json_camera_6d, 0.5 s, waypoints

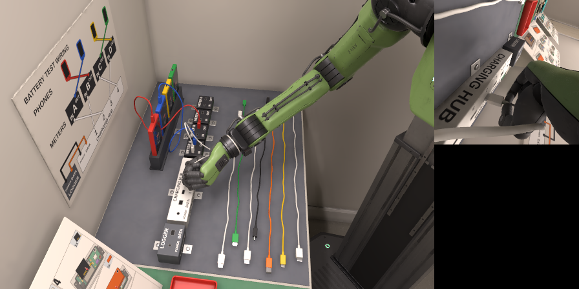R -97 82 959, -93 14 33, -10 79 -61, 0, tips 18 38 106, 19 51 108, 6 44 68, -10 40 60. Base. Camera 824, 0 -69 -73
{"arm": {"position": [-0.097, 0.082, 0.959], "rotation": [0.348, 0.603, 0.718, -0.100, 0.786, -0.611], "gripper": 0.000, "thumb": [0.018, 0.038, 0.106], "index": [0.019, 0.051, 0.108], "middle": [0.006, 0.044, 0.068], "ring": [-0.010, 0.040, 0.060]}, "base": [0.000, 0.000, 0.000]}

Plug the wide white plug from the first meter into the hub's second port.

{"arm": {"position": [-0.098, 0.080, 0.962], "rotation": [0.349, 0.601, 0.719, -0.098, 0.786, -0.610], "gripper": 0.000, "thumb": [0.019, 0.050, 0.099], "index": [0.022, 0.040, 0.100], "middle": [0.006, 0.044, 0.063], "ring": [-0.010, 0.042, 0.056]}, "base": [0.000, 0.000, 0.000]}
